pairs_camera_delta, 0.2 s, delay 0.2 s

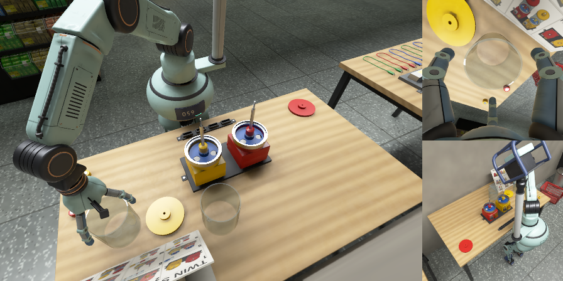R -305 201 582, 4 66 75, -92 32 -23, 142, tips 0 -80 147, 69 40 147, -69 40 147. Base. Camera 718, -3 -65 -76

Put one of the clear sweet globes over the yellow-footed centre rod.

position x=+0 y=+4 z=+3 rotation rx=+0.1 ry=+0.1 rz=+0.0 grip=-1 thumb thumb_x=+0 thumb_y=-1 thumb_z=+0 index index_x=+0 index_y=+0 index_z=+0 middle middle_x=+0 middle_y=+0 middle_z=+0 | base forward=+0 left=+0 turn_left=+0.0
